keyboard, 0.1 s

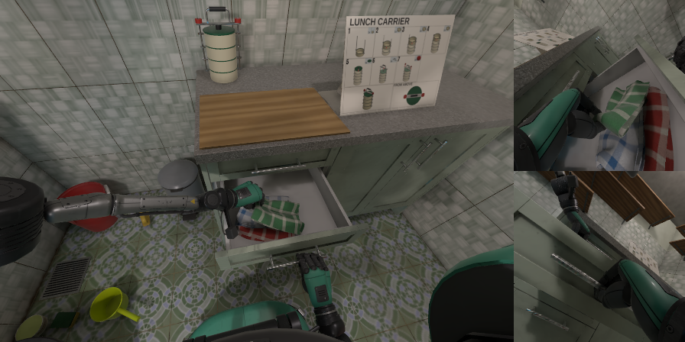R 157 650 182, -18 53 83, -11 -85 52, 0, tips 15 47 122, 17 55 126, 4 47 123, -12 48 121, -28 60 109. L 21 576 340, 26 93 24, -83 35 -45, 0, tips 15 -39 125, 17 -53 126, 6 -45 63, -10 -43 56, -22 -42 51. Base. Head -12 42. Camera 1292, 2 76 65, 100 -3 0

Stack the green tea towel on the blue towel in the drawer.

L> a5 f4 w1 q1
